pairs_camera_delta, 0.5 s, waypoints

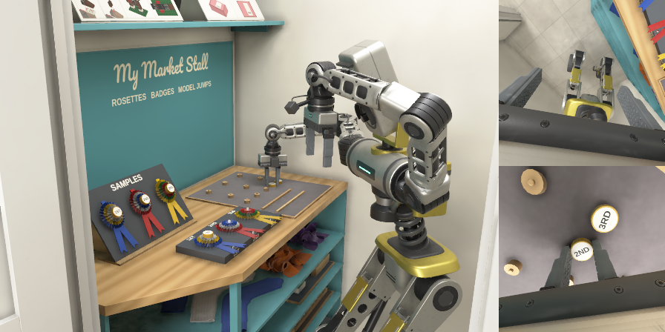R 93 67 2129, 0 96 28, 98 -6 19, 30. L 177 -25 1334, 0 96 28, -24 -27 93, 110. Base. Camera 1533, 0 -96 -27

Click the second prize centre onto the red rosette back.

R: position x=-4 y=-36 z=-22 rotation rx=+0.0 ry=-2.6 rz=-0.6 grip=-10 | L: position x=+0 y=+0 z=+0 | base forward=+0 left=+0 turn_left=+0.0
